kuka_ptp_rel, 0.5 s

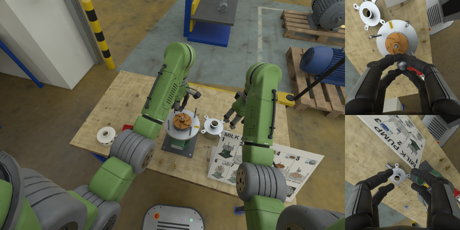R joints 5 -13 79 51 110 160 -19, 500 -230 1066, 0 0 -100, -56 83 1, 36, tips 18 -26 147, 18 26 147, -18 27 146, -18 -27 147. L joints -21 6 69 43 106 164 98, 527 24 1099, 0 0 -100, -87 49 0, 0, tips 19 4 147, 18 -8 146, -18 -6 147, -18 6 147. Torso joints 825. Base. Head 6 56. Camera 104 6 1660, 56 5 -83, 10 -100 0

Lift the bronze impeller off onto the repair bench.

R: PTP_REL {A1 -6.65, A2 3.72, A3 -2.72, A4 -0.56, A5 -1.42, A6 1.52, A7 5.23}
R: GRIP(35.1)
R: SET_thumb({thumb_x 0.0, thumb_y 1.8, thumb_z 0.0})
R: SET_index({index_x 0.0, index_y 1.5, index_z -0.2})
R: SET_ring({ring_x 0.0, ring_y -0.1, ring_z 0.8})
L: PTP_REL {A1 3.75, A2 -12.51, A3 16.72, A4 -6.65, A5 7.35, A6 -8.13, A7 -40.05}
L: GRIP(0.5)
L: SET_thumb({thumb_x -0.7, thumb_y -1.8, thumb_z -0.8})
L: SET_index({index_x 0.0, index_y 1.0, index_z -0.2})
L: SET_middle({middle_x 0.0, middle_y 1.0, middle_z 0.0})
L: SET_ring({ring_x 0.0, ring_y -1.1, ring_z -0.1})
